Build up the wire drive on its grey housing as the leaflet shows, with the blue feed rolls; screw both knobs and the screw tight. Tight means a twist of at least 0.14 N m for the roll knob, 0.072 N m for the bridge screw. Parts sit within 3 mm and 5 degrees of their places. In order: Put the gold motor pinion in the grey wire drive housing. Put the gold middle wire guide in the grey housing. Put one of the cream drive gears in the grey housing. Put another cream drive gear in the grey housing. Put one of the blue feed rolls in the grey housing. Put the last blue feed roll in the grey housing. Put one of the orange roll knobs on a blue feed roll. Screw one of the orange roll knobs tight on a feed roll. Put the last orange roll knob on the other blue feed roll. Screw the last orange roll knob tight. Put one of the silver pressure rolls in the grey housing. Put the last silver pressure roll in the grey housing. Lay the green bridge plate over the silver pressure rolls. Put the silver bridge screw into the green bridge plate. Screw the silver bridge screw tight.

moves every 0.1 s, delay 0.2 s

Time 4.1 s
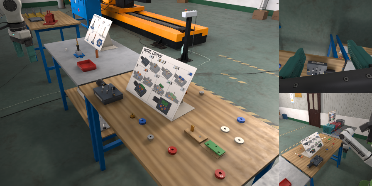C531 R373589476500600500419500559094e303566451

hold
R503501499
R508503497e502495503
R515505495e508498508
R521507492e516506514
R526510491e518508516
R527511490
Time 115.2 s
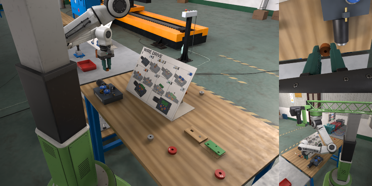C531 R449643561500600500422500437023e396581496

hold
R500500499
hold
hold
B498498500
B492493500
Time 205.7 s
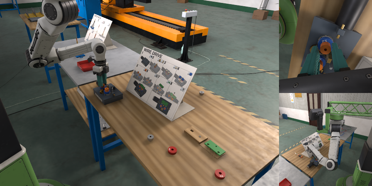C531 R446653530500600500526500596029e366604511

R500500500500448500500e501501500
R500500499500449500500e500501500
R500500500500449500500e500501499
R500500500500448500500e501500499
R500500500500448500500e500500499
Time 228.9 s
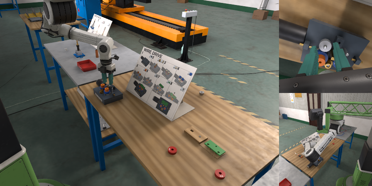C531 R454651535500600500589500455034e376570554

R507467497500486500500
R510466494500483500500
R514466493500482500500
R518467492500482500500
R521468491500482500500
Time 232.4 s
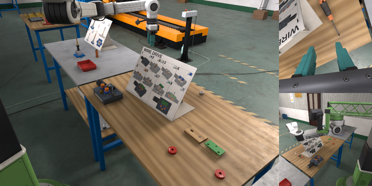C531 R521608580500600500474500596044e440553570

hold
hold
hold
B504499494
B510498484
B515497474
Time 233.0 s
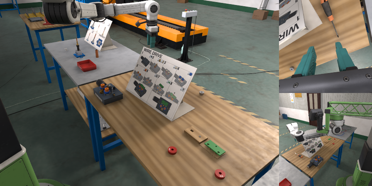C531 R522609580500600500470500595044e441554569

R500500500 B521496464
B526495456
B529494450
B530493447
B531493446
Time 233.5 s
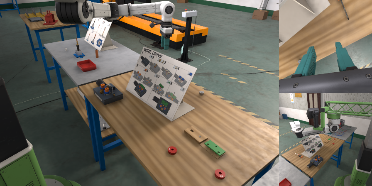C531 R551610567500600500483500599044e473554566

B531494448
B528494453
B523495459
B518496468
B513498479
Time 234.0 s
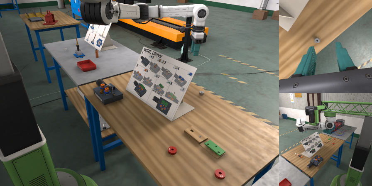C531 R590610540500600500502500600044e512554555

B507499489
hold
hold
hold
hold
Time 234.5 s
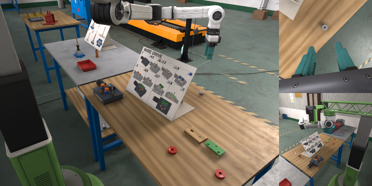C531 R600609531500600501508499600044e521554552

hold
R500506500
R500514500
R500523499
R500531499500499500500
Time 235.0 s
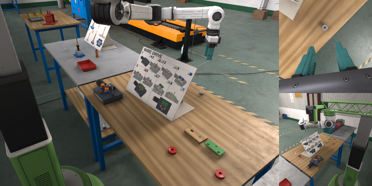C531 R600612531500600500508500600044e521555552

R500540499
R500546500e499522493
R500549500e500522492
R501550500e501522490
R501548499e502522488
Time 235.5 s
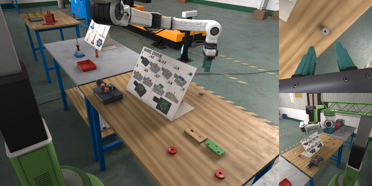C531 R601634531500600500507500600044e520566548

R500545499500499499500e502521488
R500538500
R500531500
R500521500
R500514500
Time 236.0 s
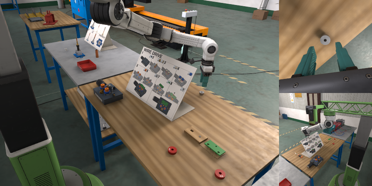C531 R601656531500600500506500600044e522577542

R500507500
hold
hold
hold
hold
hold
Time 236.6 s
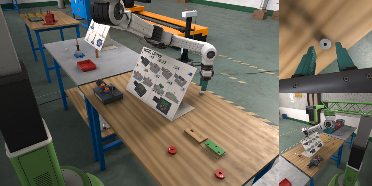C531 R601661531500600500506500600044e522579541

R501499499
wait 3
R500506500
R499513500500500501500
R499517500
R500515500
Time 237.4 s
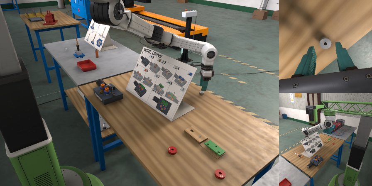C531 R601662531500600500506500600044e523580539

R500511500
R500506500
hold
hold
R500499500500500500460
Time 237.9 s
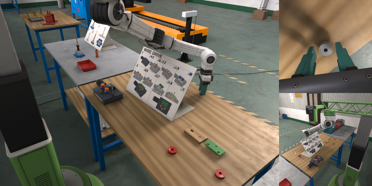C531 R601668531499600500506500600044e524582537

R500499500500500500460
R500499500500500500460
hold
hold
R500500500500500500465
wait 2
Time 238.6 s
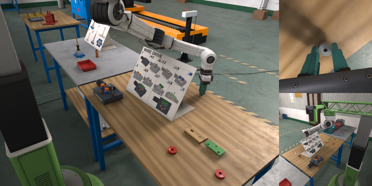C531 R601668531499600500506500600029e524582537

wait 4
R499493500500499500500
R499484503500498500500
R496475511500497499500e492488516
R491471519500497500500
R485470531500497500500
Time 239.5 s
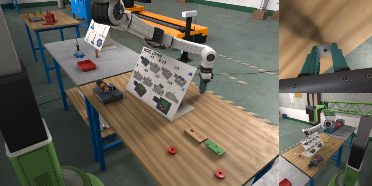C531 R600662533500600500503500600028e522579540

R481472540500497500500
R477476545500497500500
R475481546499497501500e475488519
R473484546500497501500e475488518
R471486546500497500500e474489517
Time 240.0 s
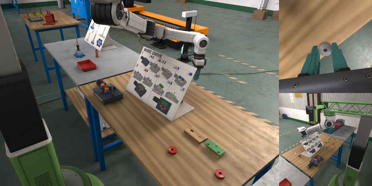C531 R590649554500600500497500600028e509573552

R469487545500497500500
R467488544500497500500
R464491542500497500500
R461492540500497500500
R458492536500497501500e468493510
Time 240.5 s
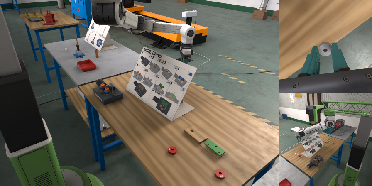C531 R573643578500600500492500600028e494569560

R456493533500497501500
R453495528500497500500
R450496524500497500500
R447497518500497500500
R445498512500497500500e452499499
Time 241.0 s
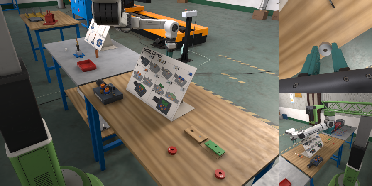C531 R549640595500600500486500599028e474568564

R444499506500497500500e451499496
R445499502500497500500e450500492
R445500496499497501500e450502488
R445499491499497501500e450501485
R445499487500497500500e449501481
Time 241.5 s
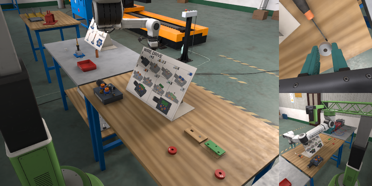C531 R520639598500600500481500598028e447568560

R446499485500497500500e450500478
R446500482499497500500e453500475
R447500480499497501500e454499472
R448500478500497501500e456499469
R449499476500497500500e458498466
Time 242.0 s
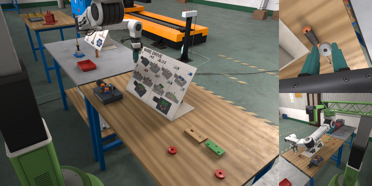C531 R490639590500600500475500597028e420568548

R450499475499497500500e459497463
R450500475499497500500e462496461
R450500475499497500500
R450499474499497500500
R451500473500497500500
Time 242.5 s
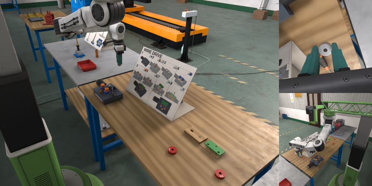C531 R463639577500600500470500595028e398567528

R450500473500497501500
R450500474500497501500
R450500475499497500500e480488454
R449500477499497500500e483488454
R448500478500497500500e487488455
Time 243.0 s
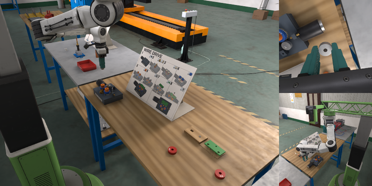C531 R436639564500600500465500594028e384563502

R449501480500497500500
R451501483500497500500
R457502487500497500500
R464502492500497501500
R474502496500497501500
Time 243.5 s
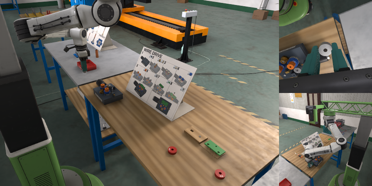C531 R412640555500600500460500592028e379559484

R483503499
R492502500
hold
hold
hold
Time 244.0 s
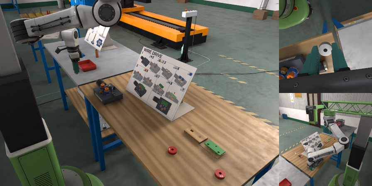C531 R402641553499600500457499590028e379558478

hold
R500500501
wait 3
B501498495
B502492483
R501499500 B503484468
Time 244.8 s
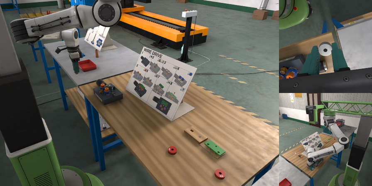C531 R403641553500600500458500591028e380558478

R501499500500500500500 B504477454
B505472444
B505469437
B505468435
B505469438
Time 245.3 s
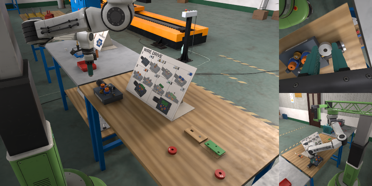C531 R435641541500600500475500597028e398558471

B504473446
B504480458
B503487474
hold
hold
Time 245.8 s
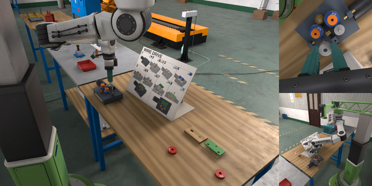C531 R462641523499600500493499600028e413558461

hold
hold
hold
hold
hold
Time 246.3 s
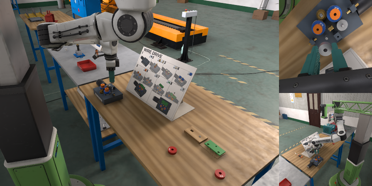C531 R462641523500600500493500600028e413558461

R499502501
R498506503
R498511503
R500513501
R500512500
R500509500
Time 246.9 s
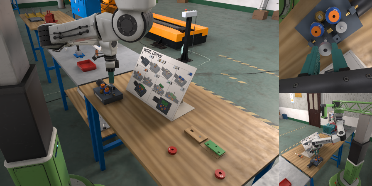C531 R461645524500600500493500600028e414561461

hold
hold
hold
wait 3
R499500499
hold
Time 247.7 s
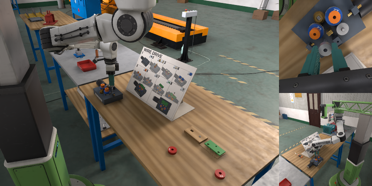C531 R461648524500600500493500600028e415562462

hold
hold
R501504500
R501508500499499500500
R501507500
R501504500
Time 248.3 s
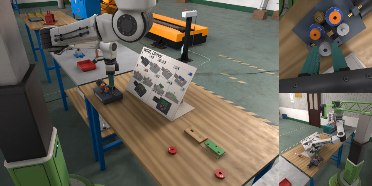C531 R461649524500600500493500600028e415562461

R500503500
R500503500
R500502500
hold
hold
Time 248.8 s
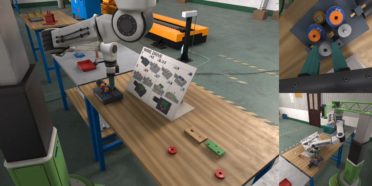C531 R462652524500600499492501600028e416564462

hold
R500504500
R500509500
R500512499
R500511499
R500507500
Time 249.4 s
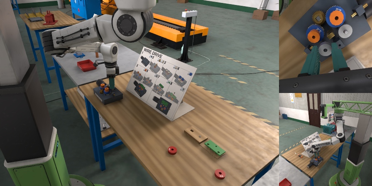C531 R462655524500600499492501600028e416566462

R500502500500500500515
R500500500500500500506
hold
hold
hold
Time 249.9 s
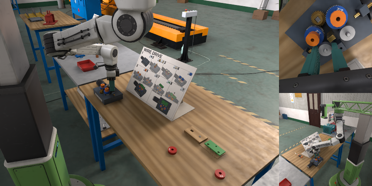C531 R462657524500600500492500600029e417568462

hold
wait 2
R500492500
R501486499500500500540
R506485494500499500540
R515488487500498499540
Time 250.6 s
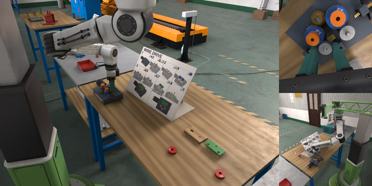C531 R462655524500600500492500600034e416566462

R525492479500497500540
R532495472500496500540
R538497467500495500540e502505500
R541498464500495500536
R543499464500496500500
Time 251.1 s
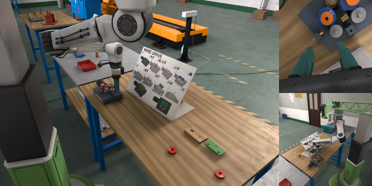C531 R473650514500600500487500599062e416566460

R543500464500496500500
R543500464500495500500
R542500463499495500500
R542500463499496499500
R542499464500496499500
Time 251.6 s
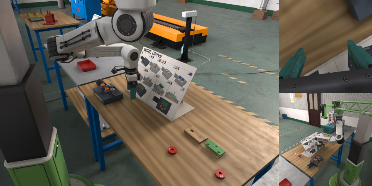C531 R496650494500600500478500598094e422576464

R543499464500495500500e528534511
R543500464500495500500e534537511
R542500464500496500500e538529519
R542500463500496500500e542524524
R542500464500495500500e548523525
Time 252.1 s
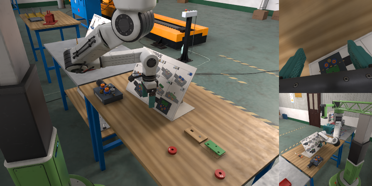C531 R516650476500600500471500596094e433590469

R542499463500495500500e554519529
R542499464500496500500e560513532
R542500464499496500500e566510530
R543500464499495499500e569508524
R543500463500495499500e572506517
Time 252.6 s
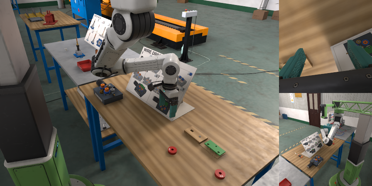C531 R541650454500600500462500593094e468601486

R542500463500496499500e574502511
R542500463500496500500e574499506
R542501464500496499500e573495501
R543503464500495499500e567498492
R542506465500495499500e555506480
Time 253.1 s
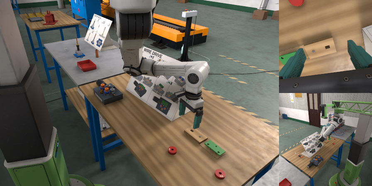C531 R563650434499600500454500589094e507602491

R539509467499496499500e542511472
R532513473499496499500e529510474
R524515480500496499500
R514516489500496499500
R506514497
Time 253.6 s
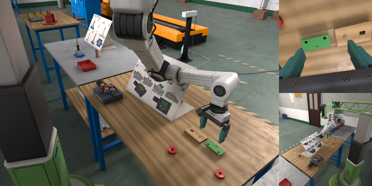C531 R581654418499600500448500585094e527606480

R502508501500499499500
hold
hold
hold
R500504499
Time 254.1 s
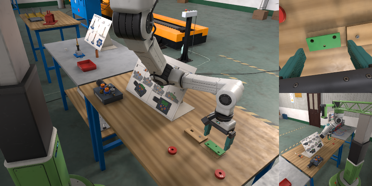C531 R585660415500600500444500583094e529608476

R499508497500501500500
R499510497
R499510497
R499512499
R499513499
